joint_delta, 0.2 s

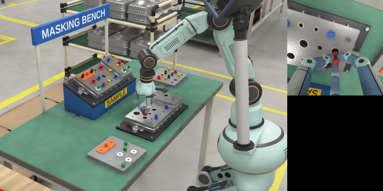R joints -39 12 107 -9 53 -31, 337 274 98, 0 -1 -100, 25 97 -1, 9, tips 0 -11 146, 12 7 146, -11 6 147. Torso joints 169. Base. Camera -379 1573 949, 43 -77 -46, -86 -51 4

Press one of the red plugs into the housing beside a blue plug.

R502505503506491490491t500507497i490495495m511494494 B500500500
